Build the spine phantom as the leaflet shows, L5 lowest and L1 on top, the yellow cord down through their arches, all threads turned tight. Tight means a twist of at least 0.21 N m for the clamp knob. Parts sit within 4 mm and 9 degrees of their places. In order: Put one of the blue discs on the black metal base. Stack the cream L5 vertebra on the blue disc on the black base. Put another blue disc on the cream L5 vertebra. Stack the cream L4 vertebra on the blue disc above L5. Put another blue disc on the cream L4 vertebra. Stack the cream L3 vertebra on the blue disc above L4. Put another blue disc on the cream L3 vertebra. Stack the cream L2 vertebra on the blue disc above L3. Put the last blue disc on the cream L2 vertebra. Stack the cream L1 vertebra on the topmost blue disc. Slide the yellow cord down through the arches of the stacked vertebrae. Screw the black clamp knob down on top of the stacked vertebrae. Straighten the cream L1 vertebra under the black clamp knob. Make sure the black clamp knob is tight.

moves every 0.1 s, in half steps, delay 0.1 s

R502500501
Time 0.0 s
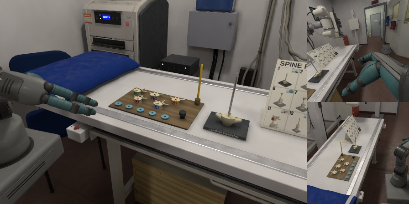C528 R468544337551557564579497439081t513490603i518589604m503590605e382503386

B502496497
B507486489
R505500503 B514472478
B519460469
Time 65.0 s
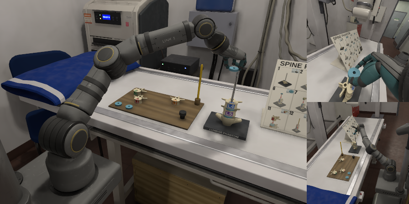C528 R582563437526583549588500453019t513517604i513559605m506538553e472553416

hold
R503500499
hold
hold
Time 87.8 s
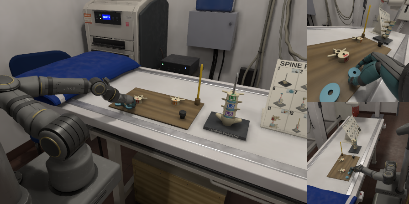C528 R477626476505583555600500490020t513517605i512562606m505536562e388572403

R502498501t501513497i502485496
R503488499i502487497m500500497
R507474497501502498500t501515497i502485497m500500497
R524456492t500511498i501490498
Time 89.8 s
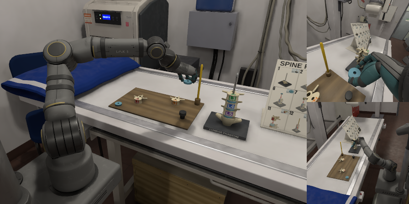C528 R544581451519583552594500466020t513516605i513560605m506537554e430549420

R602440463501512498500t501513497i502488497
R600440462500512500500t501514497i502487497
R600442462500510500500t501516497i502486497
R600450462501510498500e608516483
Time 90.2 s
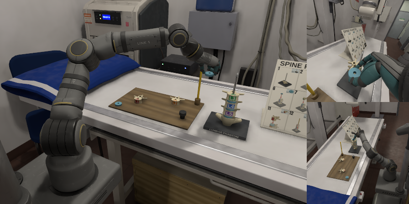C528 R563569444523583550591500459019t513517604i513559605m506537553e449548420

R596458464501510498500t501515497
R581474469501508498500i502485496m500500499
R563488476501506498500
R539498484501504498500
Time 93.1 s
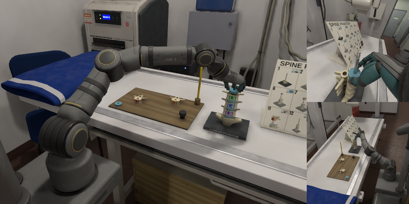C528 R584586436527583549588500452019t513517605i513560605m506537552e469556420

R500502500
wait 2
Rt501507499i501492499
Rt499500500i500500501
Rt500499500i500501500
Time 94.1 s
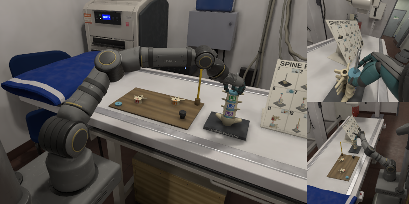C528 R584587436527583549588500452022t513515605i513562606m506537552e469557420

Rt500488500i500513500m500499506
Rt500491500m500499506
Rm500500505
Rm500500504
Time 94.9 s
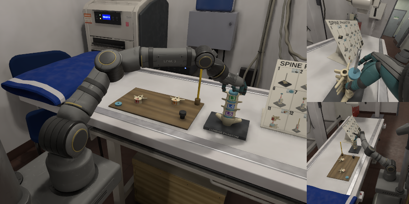C528 R584587436527583549588500452040t513503605i513576606m506536562e469556420

R470488455m500500501
R456492460
R445506486501500498500e446476503
R435522520501498498500e434488515
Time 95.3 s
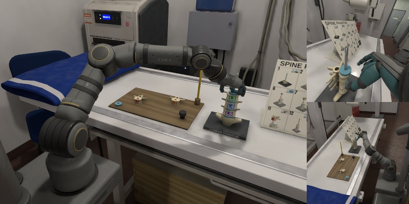C528 R579585429527583549588500452040t513503605i513576606m506536562e464551419

R426534550e425498521
R420540565502496501500e422506522
R418544573
R421544580503496499500
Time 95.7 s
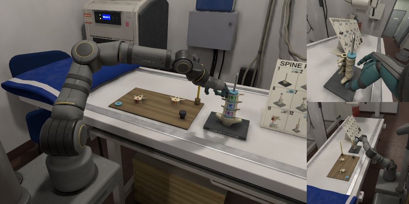C528 R565590436527582550589499454040t513503605i513576606m506536563e450550422

R425542585
R430542588503496499500
R435542591
R440542594503496499500
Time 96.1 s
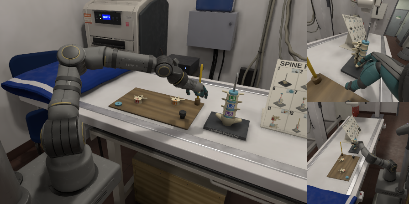C528 R550599452527581552590499455040t513503605i513576606m506536563e436555426

R444540599e458558525
R448542597503496499500e465562525
R453546593503496499500
R462546578503496499500
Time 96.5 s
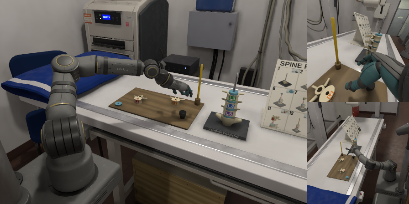C528 R539607470526580554590499457040t513503605i513576606m506536563e428565430

R475544558
R486534534
R495522516
R500510504
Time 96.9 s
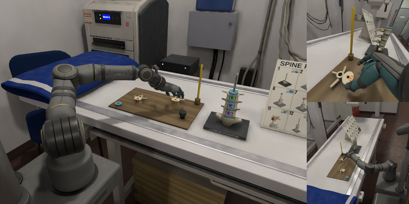C528 R533615482526580555591499459040t513503605i513576606m506536563e425573433

R503504499
hold
hold
hold
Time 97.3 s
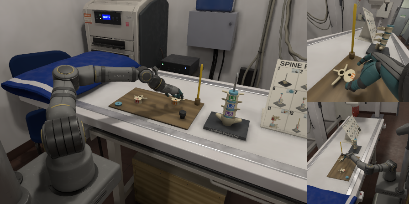C528 R533616483525579555591500459040t513503605i513576606m506536563e425574433

hold
R504510505
R505522510502498501500
R508534514
R508536514
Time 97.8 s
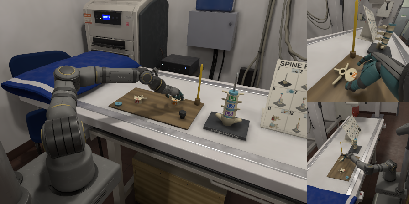C528 R533619484525579556591500459040t513503605i513576606m506536563e426575434

R507528512
R505518508
hold
hold
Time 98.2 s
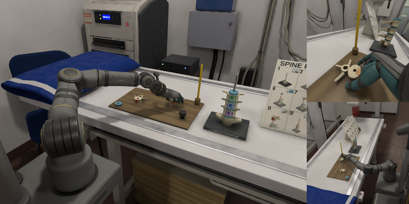C528 R534624486525579556591500460040t513503605i513576606m506536563e428577435

hold
R500500500500498500500t500501500i500498500
Rt500507500i500493500
R501502498t500510500i500489500
Rt500510500i500489500
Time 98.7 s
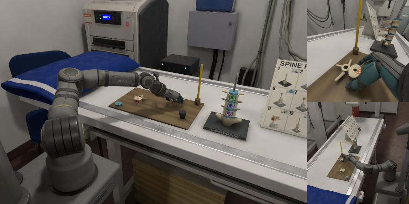C528 R534624486524579556592500460035t513506605i513571606m506536563e428577435

R501500498t500509500i500490500
Rt500501500i500499500
Rt501504499i501494499m500500499
R501492498t501510498i502488497m500500497
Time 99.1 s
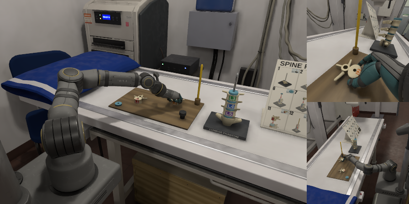C528 R534624486524579556592500460027t513511605i513565606m506536563e428577435

R501482498t501515497i502483496
R507460493i501485497m500500497
R517438485t501518497i501484497m500500497e508476495
R532420468e517462492
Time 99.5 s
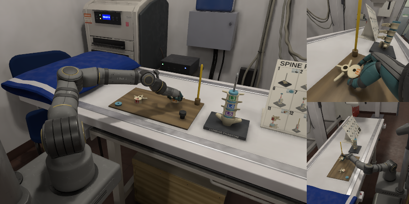C528 R535620485524579556592500460025t513512604i513563605m506536559e428575434

R547414452m500500497e529452488
R558414439
R562414435
R561414437m500500498
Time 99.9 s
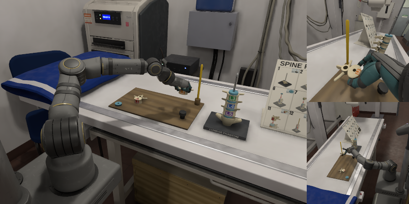C528 R544604476524579556592500460025t513512604i513563605m506536556e433567432

R563414438503500499500
R561416437
R562414435m500501498
R561414437501500498500e556470476
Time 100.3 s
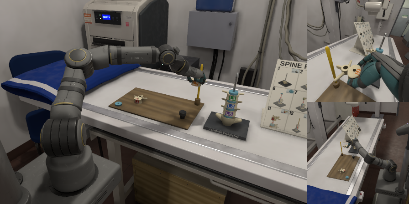C528 R555587465524579557592501460025t513512604i513563605m506536554e442557428

R561414437e558474476
R561416437e563476472
R562416435e568478465
R566426433501498498500e571484462
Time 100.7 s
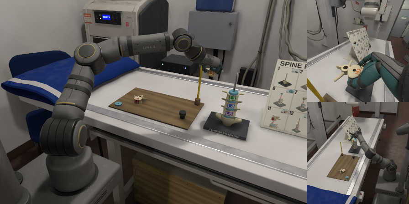C528 R567571453524578557592500460025t513512604i513563605m506537553e453552423

R568442430
R566462433503500499500
R554482445503500499500
R538494463
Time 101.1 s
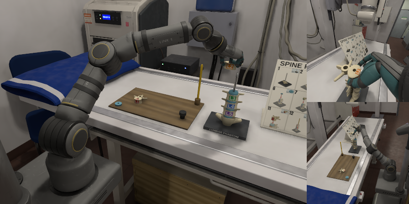C528 R580561440524578558592500461025t513512604i513563605m506537553e467549415

R521500478
R511500490
hold
hold
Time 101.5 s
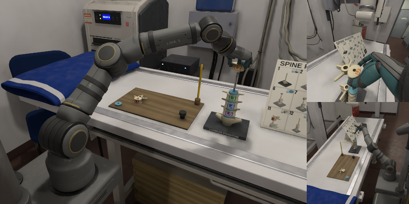C528 R584561436524578558592500461025t513512604i513563605m506537553e473549412

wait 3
R501502498503498499500
R503504499504494498500
R503506499506492499500
R503508499506492499500
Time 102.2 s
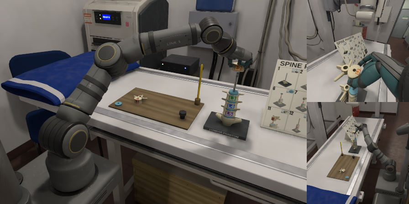C528 R584561436524577560593500463025t513512604i513563605m506537553e473549411

R501512498
R500518500
R499526502
R500536500
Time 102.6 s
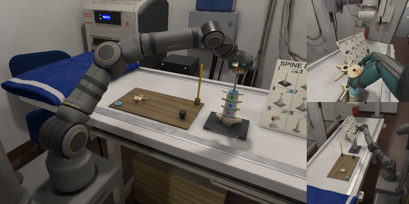C528 R584564436522575562594500466025t513512604i513563605m506537553e472548411

R500556500e491508513
R500574500e492510516
R500574500e493510515
R500562500
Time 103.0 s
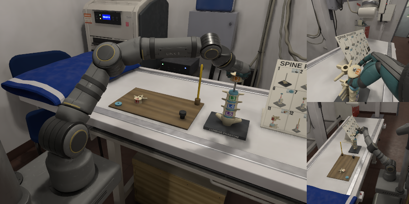C528 R584574436522575562594500466025t513512604i513563605m506537553e471549413

R500540500
R500522500
R500508500
hold
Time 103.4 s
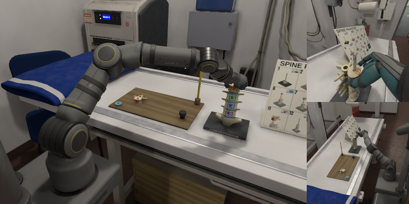C528 R584583436522575562594501466025t513512604i513563605m506537553e470550414

hold
Rt500513498i502487497
Rt500504500i501496500
Rt500499500i500501500
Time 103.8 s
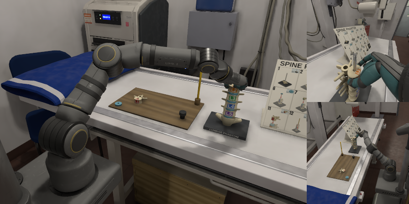C528 R584583436522575562594500466026t513512604i513563605m506537553e470550414

Rt500499500
Rt500498500i499502500
Rt500498500i500502500
Rt500495500i500507500m500500501
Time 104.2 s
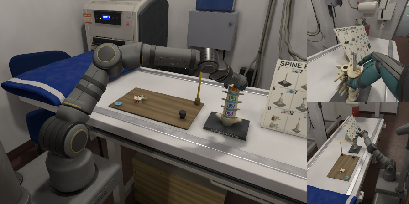C528 R584583436522575562594501466029t513510604i512566605m506537553e470550414

Rt500493500i500509500m500500505
Rt500495500m500499507
Rm500499506
R499498497m500500505
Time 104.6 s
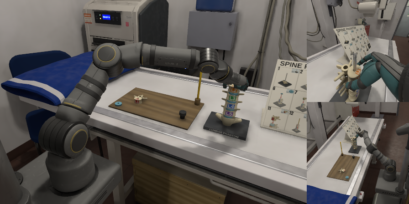C528 R584583436522575562594501466039t513504604i512574606m506536558e470550414

R496496488
R490492475
R479490455
R465488447
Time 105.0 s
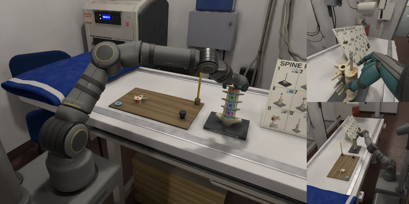C528 R583582433522575562594500466040t513503604i512575606m506537562e469549413

R445496467500498500500
R426510500497494501500e434466491
R408522529496492502500e419470496
R397530546496492502500e410474492
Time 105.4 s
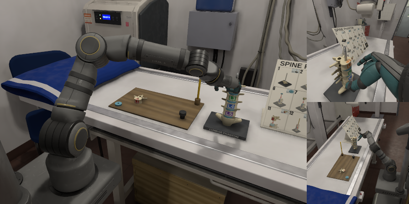C528 R572582428521575562595500468040t513503604i512575606m506537562e460542410

R391532552496490502500e408478489
R389534555496490502500e408486489
R389532555496490500500e408494491
R389532555496492500500
